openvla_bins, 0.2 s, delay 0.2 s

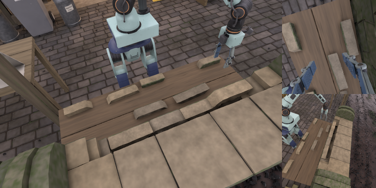R 443 -190 912, 10 57 81, 34 75 -57, 78. Base. Camera 919, -10 -57 -81

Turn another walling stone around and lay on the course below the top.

135 117 163 129 129 128 143 128 128 128
